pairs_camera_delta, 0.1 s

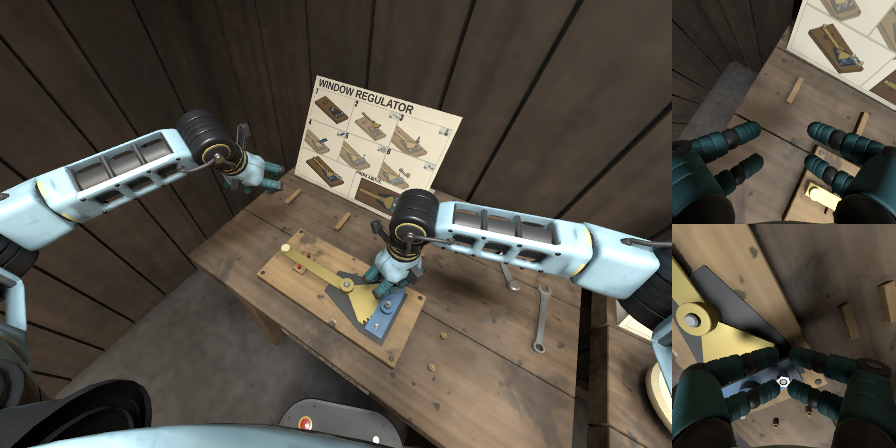R 120 130 563, 0 63 77, 88 -37 31, 7, tips 19 -12 109, 19 12 109, -19 11 109, -19 -11 109. L -179 -94 625, 12 18 98, 99 3 -13, 40, tips 19 28 112, 19 -28 112, -19 -28 112, -19 28 112. Base. Camera 1369, 0 -63 -77

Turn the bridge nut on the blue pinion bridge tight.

R: position x=+1 y=+5 z=+6 rotation rx=+0.2 ry=+0.7 rz=+0.9 index index_x=+0 index_y=+0 index_z=+0 middle middle_x=+0 middle_y=+0 middle_z=+0 ring ring_x=+0 ring_y=+0 ring_z=+0 | L: position x=+0 y=+0 z=+0 grip=-1 thumb thumb_x=+0 thumb_y=+1 thumb_z=+0 index index_x=+0 index_y=+0 index_z=+0 middle middle_x=+0 middle_y=-1 middle_z=+0 ring ring_x=+0 ring_y=+0 ring_z=+0 | base forward=+0 left=+0 turn_left=+0.0
